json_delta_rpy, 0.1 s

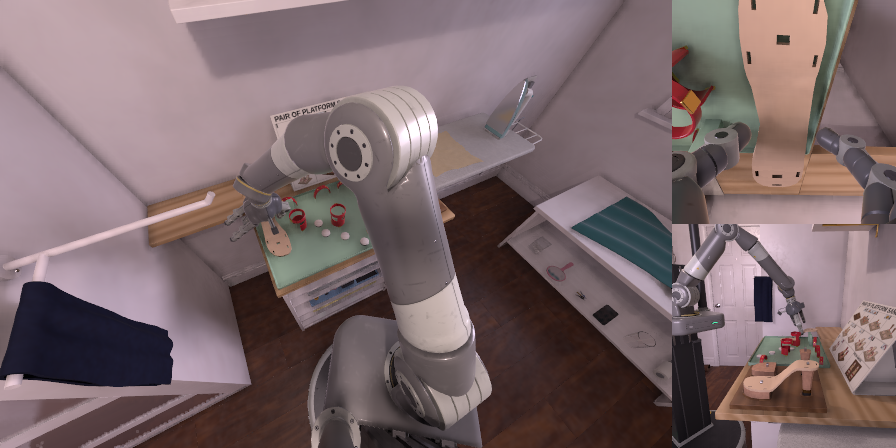R 465 483 76, 27 21 -94, -57 82 2, 65, tips 0 -45 176, 30 124 157, 0 43 178, -30 125 157. Camera 11 168 757, 56 9 -82, 15 -99 0

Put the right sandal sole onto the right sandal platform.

{"arm": {"position": {"x": -0.3, "y": -0.3, "z": -5.2}, "grip": 0.37, "thumb": {"thumb_x": 0.0, "thumb_y": 2.6, "thumb_z": 0.0}, "middle": {"middle_x": 0.0, "middle_y": -2.6, "middle_z": 0.0}}}
